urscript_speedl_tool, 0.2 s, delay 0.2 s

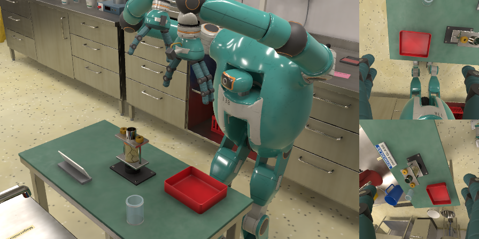R -84 401 1251, -18 94 -28, 87 29 40, 126, tips 0 -75 146, 12 74 147, -12 74 147. L 31 399 950, 0 100 0, -75 0 66, 126, tips 0 75 145, 12 -74 147, -12 -74 147. Base. Camera 763, 1 46 89, 100 -3 0

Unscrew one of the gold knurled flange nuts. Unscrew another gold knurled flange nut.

speedl(in_tool([0.000, 0.000, 0.000, 0.00, 0.00, 0.00]), a=5) # right
rq_move(0) # right
set_thumb([0.000, 0.000, 0.000]) # right
set_index([0.000, 0.000, 0.000]) # right
set_middle([0.000, 0.000, 0.000]) # right
speedl(in_tool([0.000, 0.000, 0.000, 0.00, 0.00, 0.00]), a=5) # left
rq_move(0) # left
set_thumb([0.000, 0.000, 0.000]) # left
set_index([0.000, 0.000, 0.000]) # left
set_middle([0.000, 0.000, 0.000]) # left
set_base([0.118, -0.167, 0.13])
